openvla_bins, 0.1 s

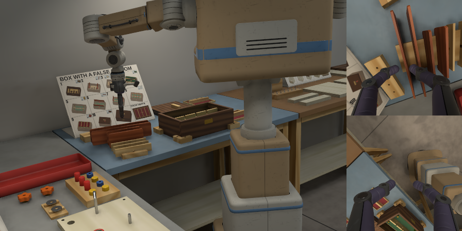R 522 -193 1698, 7 96 27, -13 28 -95, 34, tips 0 -25 146, 0 25 147. L -221 -9 1734, 6 96 27, 16 26 -95, 19, tips 0 18 146, 0 -18 147. Base. Camera 1381, -7 -96 -27

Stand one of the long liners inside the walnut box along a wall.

128 128 128 128 128 128 69 128 128 128 128 128 128 125 132 128 129 119 126 39 128 128 128 128 128 128 128 128 128
